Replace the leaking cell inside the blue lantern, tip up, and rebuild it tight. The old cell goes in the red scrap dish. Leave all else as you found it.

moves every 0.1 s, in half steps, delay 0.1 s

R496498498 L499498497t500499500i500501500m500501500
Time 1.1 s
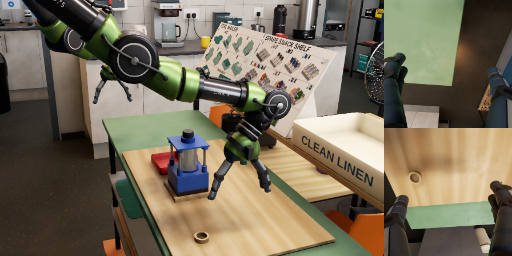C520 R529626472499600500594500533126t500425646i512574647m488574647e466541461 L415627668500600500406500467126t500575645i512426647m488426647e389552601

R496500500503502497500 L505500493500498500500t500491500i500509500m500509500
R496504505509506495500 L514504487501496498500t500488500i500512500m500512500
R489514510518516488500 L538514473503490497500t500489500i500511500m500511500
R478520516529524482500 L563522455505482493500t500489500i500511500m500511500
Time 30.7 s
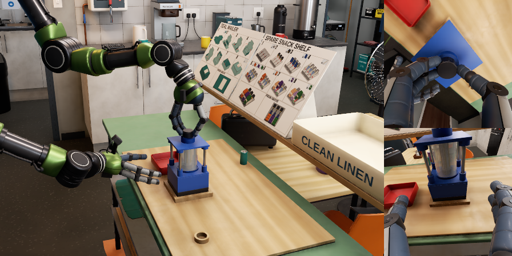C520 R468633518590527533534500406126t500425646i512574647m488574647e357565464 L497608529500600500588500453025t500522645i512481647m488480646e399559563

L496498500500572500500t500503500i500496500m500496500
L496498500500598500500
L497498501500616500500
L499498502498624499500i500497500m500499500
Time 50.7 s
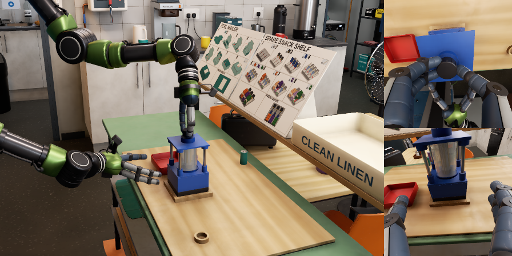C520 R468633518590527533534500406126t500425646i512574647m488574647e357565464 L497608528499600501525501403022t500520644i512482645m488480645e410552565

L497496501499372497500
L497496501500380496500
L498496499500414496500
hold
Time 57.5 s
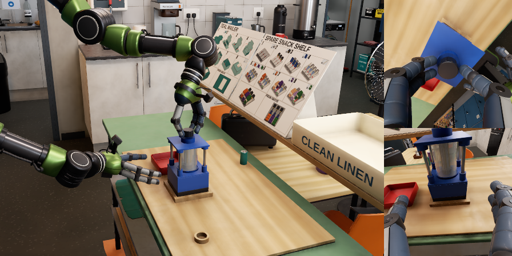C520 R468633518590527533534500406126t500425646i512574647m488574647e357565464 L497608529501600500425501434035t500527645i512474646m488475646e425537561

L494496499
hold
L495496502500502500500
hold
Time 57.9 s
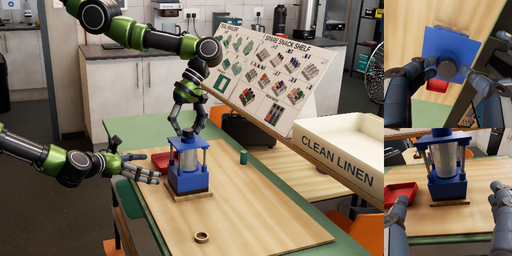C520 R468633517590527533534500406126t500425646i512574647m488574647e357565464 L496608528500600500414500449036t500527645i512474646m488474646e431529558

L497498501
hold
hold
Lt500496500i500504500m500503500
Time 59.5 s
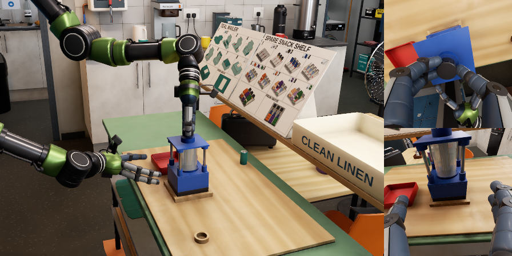C520 R468633518590527533534500406126t500425646i512574647m488574647e357565464 L497608528499600501507501400022t500519644i512482646m488480646e413550564

L496496500499372497500
L496496500499372497500
L496496500499380497500
L498496499500414496500
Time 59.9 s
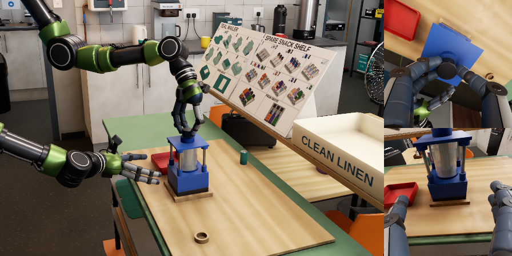C520 R468633518590527533534500406126t500425646i512574647m488574647e357565464 L497608529498600500573501432022t500520644i512482645m488480646e402557564

hold
hold
hold
hold
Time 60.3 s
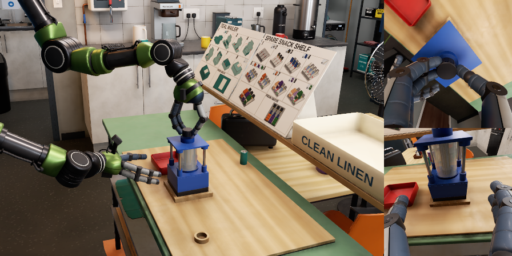C520 R468633518590527533534500406126t500425646i512574647m488574647e357565464 L497608529500600499589500455022t500519644i512482645m488480646e399559563

L498496499500500500500
R499500502t500505500i500495500m500495500 L497496501500502500500t500492497i500506498m500507498
R507506505 L497496501500504500500t500501500i500501500m500501500
R518514510t500505500i500496500m500496500 L497496501500512500500t500502500i500499500m500499500
R533524514t500504501i500498501m500498501 L496498498500522500500t500502500i500497500m500497500
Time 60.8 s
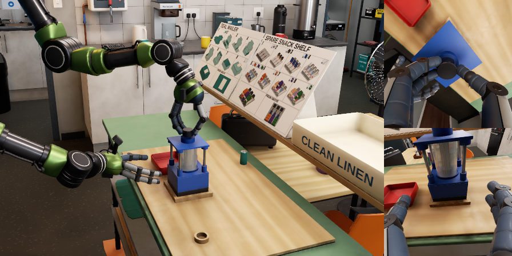C520 R469634518590527533534500406122t500430646i512569647m488569647e358565464 L497608529500600500589500454024t500521645i512481646m488479646e399559563

R542532518t500517504i500487503m500487503 L496498498500548500500t500502500i500496500m500496500
R548534521t500505501i500496501m500496501 L496500500500586500500t500502500
R543532521t500514502i500489502m500489502 L497500503500620500500m500499500
R532524516497502501500t500491497i500506498m500506498 L499498502498638499500t500502500i500498500
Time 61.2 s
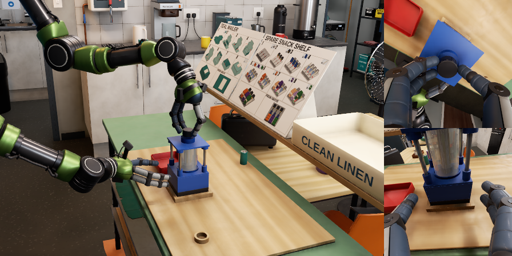C520 R476639521591527533534500406105t500440648i512562649m488562649e367568466 L497608528499600500568501427031t500524645i512478646m488476646e401558564

R519516511 L500496500498644499500i500498500m500499500
R508508506 L498496499498646499500t500502500i500498500
R501502503500500500500t500496499 L496496498496622500500
L494496498496576500500i500499500
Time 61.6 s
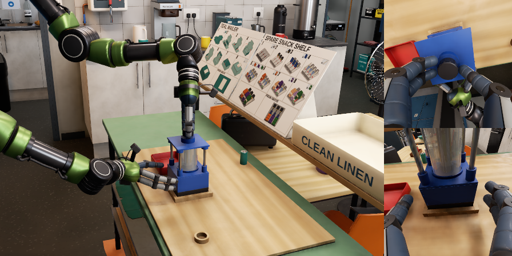C520 R480642523591528532533499406117t500432646i512566647m488566647e373570467 L497608528501600501491501400034t500526645i512475646m488475646e412551564

L496496500497534501500
R497498501 Lt500501501i500499501
hold
hold
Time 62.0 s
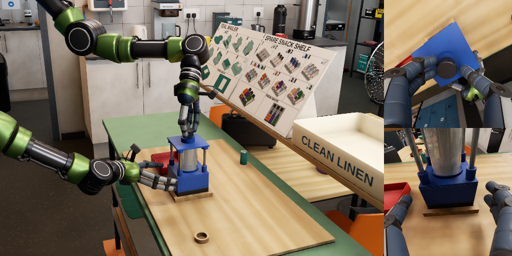C520 R480642523591528532533500406118t500432646i512567647m488567647e373570467 L497608528500600499468500405036t500527645i512474647m488475646e418546564

R507500503 L497498503500498500500t500496500i500504500m500503501
R515500505 Lt500494500i500506500m500504501
R526502509500498500500 L497500501500496500500t500494500i500506500m500505500
R536504513 L497500501500492500500t500494500i500505500m500506500
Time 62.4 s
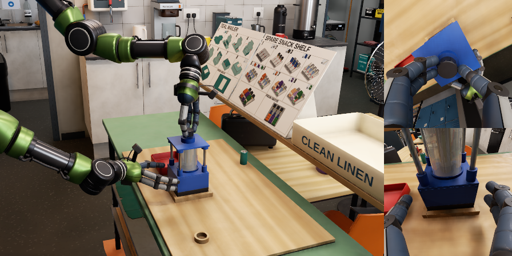C520 R481642523591528532533499406118t500432646i512567647m488567647e374570468 L497607528500600499469500405029t500523646i512478647m488477647e418546564

R541504516 L497498501500486500500t500495499i500503499m500504499
R541504516500498500500 L497498501500474500500t500490496i500507497m500508497
R536504513 L497498501500436500500t500484493i500511495m500512495
R528502510 L499498502502396501500t500487495i500509497m500510497
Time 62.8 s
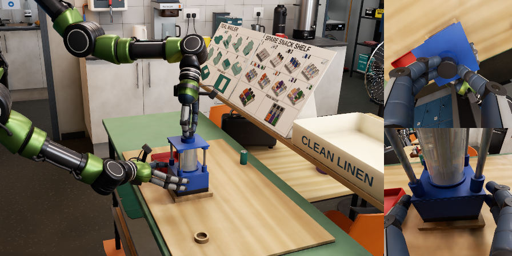C520 R489643526590527533534500406118t500432646i512567647m488567647e381571470 L497608528500600500480500402023t500520645i512481646m488480646e416547564

L497496503500368500500t500489495m500508497
R505500504 L497496503501356498500i500507498
L497496503499354497500t500487495i500509497m500510497
R499498502 L497496501499362497500t500484494i500511496m500512496
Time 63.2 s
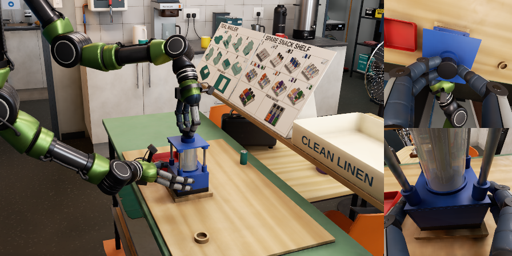C520 R491644526590528533535500406118t500432646i512567647m488567647e385572472 L497608529499600501553502415022t500520644i512482646m488481646e406555565

L498496499497400497500t500483494i500512496
hold
L497498501499480497500m500512496
L497498501501494498500t500489496i500509497m500509497
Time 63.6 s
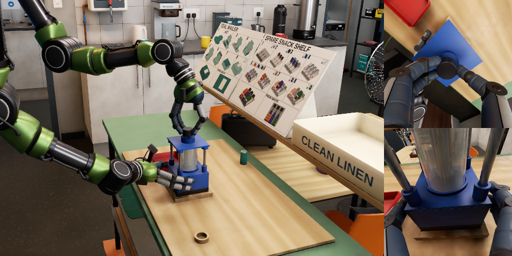C520 R492644527590528533535500406118t500432646i512567647m488567647e385572472 L497607529500600499589500454021t500519644i512481646m488481646e399559563

Lt500490496i500508497
hold
Lm500509497
hold
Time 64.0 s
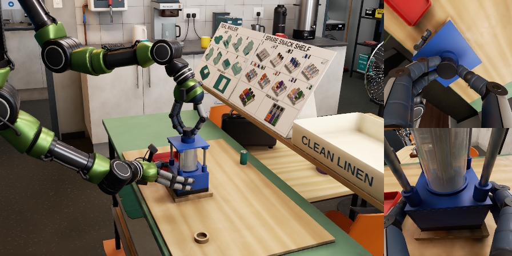C520 R492644527590528533535500406118t500432646i512567647m488567647e385572472 L497607529500600499589500455022t500519644i512481646m488481646e399559563

L497494501
L497490501
L497486501
L497488501
hold
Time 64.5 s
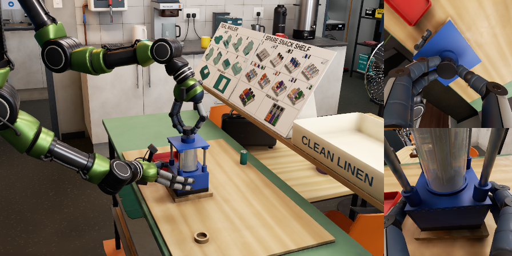C520 R492644527590528533535500406118t500432646i512567647m488567647e385572472 L497606528500600500589500455022t500519644i512481646m488481646e399559563

L497494501
hold
hold
hold
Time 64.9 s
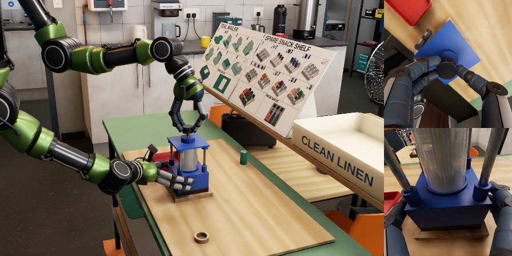C520 R492644527590528533535500406118t500432646i512567647m488567647e385572472 L497605528500600500589500455022t500519644i512481646m488481646e399559563

Rt500503500i500498500m500498500 L497490501
R497500501t500511500i500489500m500489500 L498482506
R497500501502498501500t500511500 L505476524
Rt500511499i500490499m500490499 L513474549
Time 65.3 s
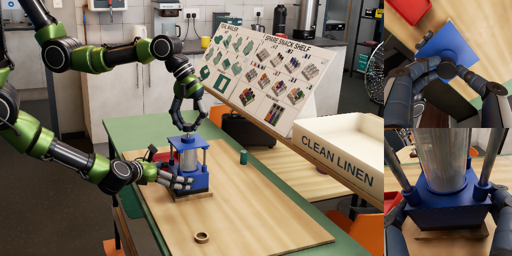C520 R492644527590528533535500406105t500439646i512560647m488560647e385572472 L497604529500600500589500455022t500519644i512481646m488481646e399559563

Rt500503500i500498500m500498500 L523480582
Rt500519501i500487501m500486501 L532488608500502500500
Rt500536498i500473501m500473501 L535496622502510501500
Rt500545493i500465498m500465498 L536500624500518500500t500491497i500509497
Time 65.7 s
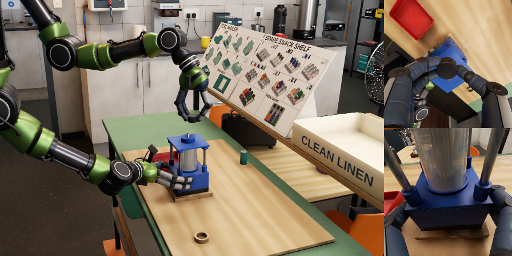C520 R492644527590528534536500407095t500444646i512556647m488556647e385572472 L501601543500600500589500455022t500519644i512481646m488481646e401558567

Rm500465498 L532502616500530500500
Rt500546491i500461496m500461496 L529502604500538500500
L525502587501542498500
L522502575501542498500
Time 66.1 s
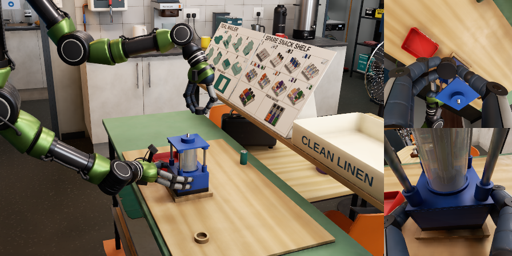C520 R492644527590528534535500406093t500446645i512556647m488556647e385572472 L507602562499600500580500440022t500519644i512481646m488481646e406556575

L517502557500536500500
L512500542500528500500
L504500526500518500500
hold
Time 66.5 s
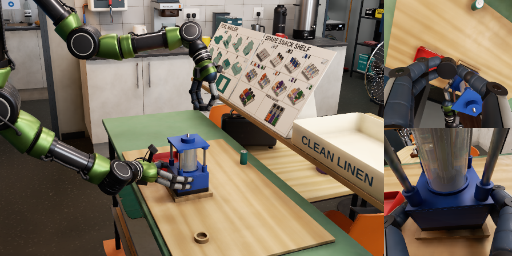C520 R492644527590528534535500406093t500446645i512556647m488556647e385572472 L510602572500600500566500425022t500519644i512481646m488481646e412552580

hold
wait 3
L498498499
L499498497
hold
